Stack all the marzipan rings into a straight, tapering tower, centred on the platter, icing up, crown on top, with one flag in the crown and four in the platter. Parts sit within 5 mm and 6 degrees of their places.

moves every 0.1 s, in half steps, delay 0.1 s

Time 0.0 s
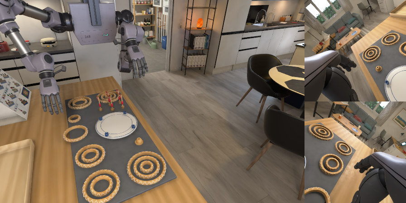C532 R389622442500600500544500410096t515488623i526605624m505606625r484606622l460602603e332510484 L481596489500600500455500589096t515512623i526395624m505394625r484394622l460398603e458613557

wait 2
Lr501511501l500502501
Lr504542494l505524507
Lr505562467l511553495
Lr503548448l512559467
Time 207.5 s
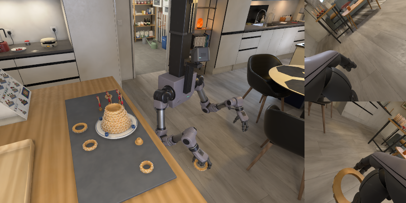C532 R589744456500600500589500455085t515498625i525598626m505599625r488542556l472539551e526745514 L695744556500600500461500592096t515512623i526397625m505394625r489460566l473462560e644743627

R500458500e502458499 L500458500e500458500
R500458500e502458500 L500458500e500458500
R500460500e500458500 L500460500e498460500
R500458500e500458500 L500460500e498458500
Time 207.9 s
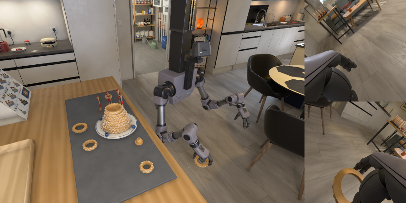C532 R589736456500600500589500455085t515498625i525598626m505599625r488542556l472539551e526737514 L695736556500600500461500592096t515512623i526397625m505394625r489460566l473462560e644734627

R500458500e500458500 L500460500e498458500
R500460500e502458500 L500460500e500458500
R500460500t500509501i500495501m499494501r500501500l500501499e502458500 L500458500e500458500
R500460500e500458500 L500458500e500458500
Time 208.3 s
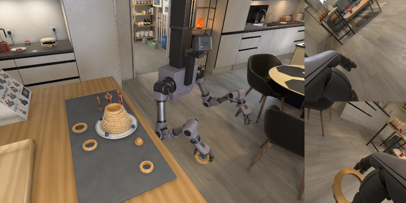C532 R589727456500600500589500455085t515498625i525598626m505599625r488542556l472539551e526728514 L695727556500600500461500592096t515512623i526397625m505394625r489460566l473462560e644726627

R500454500e502456499 L500454500e500456500
R500456500e500456498 L500456500e500456500
R500458500e500456500 L500458500e498458500
R500458500e500458498 L500458500e500458500
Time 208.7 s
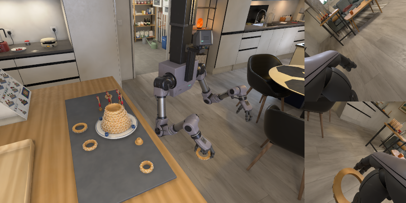C532 R589718456500600500589500455085t515498625i525598626m505598626r488543556l472540550e526719514 L695718556500600500461500592096t515512623i526397625m505394625r489460566l473462560e644717627

R498458500e502458499 L500458500e500458500
R500460498e502458500 L500460500e500458500
R500460500e502458500 L500460500e498460500
R500456500e502456499 L500458500e500458500
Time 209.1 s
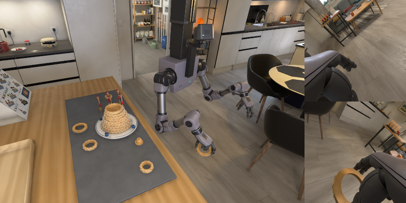C532 R589710456500600500589500455085t515498625i525598626m505598626r488543556l472540550e526710514 L695709556500600500461500592096t515512623i526397625m505394625r489460566l473462560e644708627

R500456500e502458499 L500458500e500458500
R500458500e502458500 L500460500e500458500
R500456500e502456500 L500456500e500456500
R500456500e500456500 L500456500e500456500
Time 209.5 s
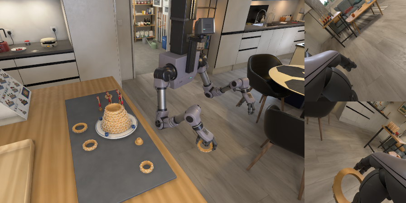C532 R589701456500600500589500455085t515498625i525598626m505598626r488543556l472540550e526701514 L695701556500600500461500592096t515512623i526397625m505394625r489460566l473462560e644699627

R500458500e500458500 L500458500e500458500
R500460500e500458500 L500460500e498458500
R500460500e500458500 L500458500e500458500
R500458500e502458500 L500458500e500458500
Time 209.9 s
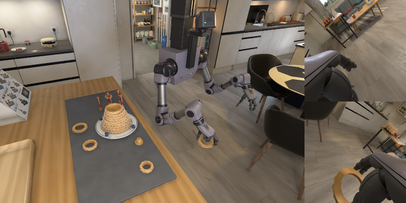C532 R589692456500600500589500455085t515498625i525598626m505598626r488543556l472540550e526693514 L695692556500600500461500592096t515512623i526397625m505394625r489460566l473462560e644690627

R500458500e500458500 L500458500e500458500
R500464500e500460502 L500464500e496460501
R498470500e499460506 L500470500e493462502
R500476500e499468504 L500476500e494468501
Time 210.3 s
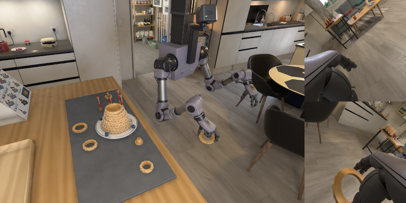C532 R589684456500600500589500455085t515498625i525598626m505598626r488543556l472540550e525684514 L695683556500600500461500592096t515512623i526397625m505394625r489460566l473462560e643682628

R500482500e501480502 L500484500e498480501
R500490500e502490500 L500490500e500490500
hold
hold
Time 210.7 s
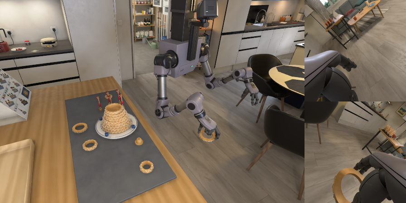C532 R589681456500600500589500455085t515498625i525598626m505598626r488543556l472540550e525681515 L695681556500600500461500592096t515512623i526397625m505394625r489460566l473462560e643679628

hold
hold
R500496500
R500490500e502492499 L500492500e500492500
R500482500e502482500 L500482500e500482500
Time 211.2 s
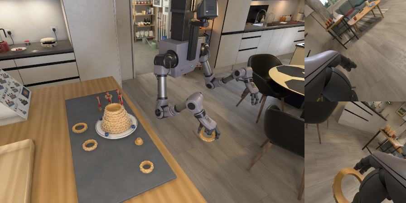C532 R589680456500600500589500455085t515498625i525598626m505598626r488543556l472540550e525681514 L695680556500600500461500592096t515512623i526397625m505394625r489460566l473462560e643679628

R500472500e502470500 L500470498e500470500
R500462500e502462500 L500462500e500462500
R500452500e503456497 L500454500e502456499
R500446500e504454493 L500446500e507454498
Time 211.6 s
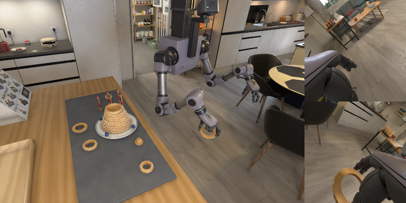C532 R589672456500600500589500455085t515498625i525598626m505598626r488543556l472540550e526673514 L695672556500600500461500592096t515512623i526397625m505394625r489460566l473462560e643671627

R500448500e503456495 L500448500e507456498
R500454500e503456497 L500454500e502456499
R500458500e502456499 L500458500e500458500
R500462500e500458500 L500462500e498458500
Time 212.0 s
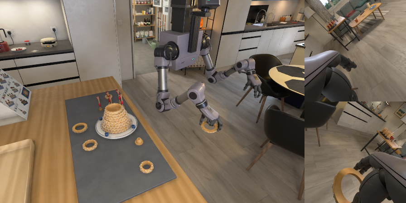C532 R589662457500600500589500455085t515498625i525598626m505598626r488543556l472540550e526664514 L695662556500600500461500592096t515512623i526397625m505394625r489460566l473462560e644662627

R500458500e500458500 L500458500e500458500
R500458500e500458500 L500460500e500458500
R500456500e502458499 L500458500e500458500
R500458500e502456500 L500458500e500458500
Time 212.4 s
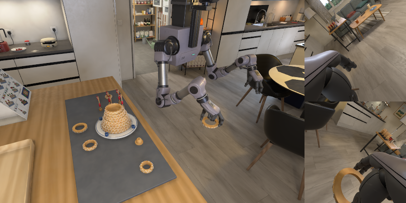C532 R589654456500600500589500455085t515498625i525598626m505598626r488543556l472540550e526656514 L695654556500600500461500592096t515512623i526397625m505394625r489460566l473462560e644653627

R500458500e500458500 L500456500e500458500
R498458500e500456500 L500458500e500458500
R500456500e500456498 L500458500e500456500
R500456500e502456499 L500456500e500456500
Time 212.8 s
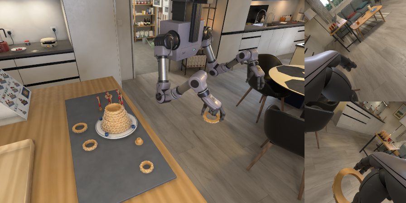C532 R589645456500600500589500455085t515498625i525598626m505598626r488543556l472540550e526647514 L695645556500600500461500592096t515512623i526397625m505394625r489460566l473462560e644644627

R500458500e502458499 L500456500e500458500
R500460500e500458500 L500460500e498458500
R500458500e500458500 L500460500e498458500
R500458500e502456500 L500458500e500456500
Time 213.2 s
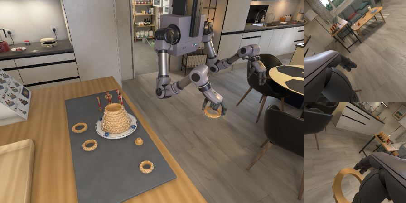C532 R589636457500600500589500455085t515498625i525598626m505598626r488543556l472540550e526638514 L695636556500600500461500592096t515512623i526397625m505394625r489460566l473462560e644635627

R500458500t501510501i501495501m499495500e502456499 L500456500e500458500
R500458500e500456500 L500458500e500458500
R500458500e500458500 L500460500e500458500
R500464500e500460502 L500464500e498460501
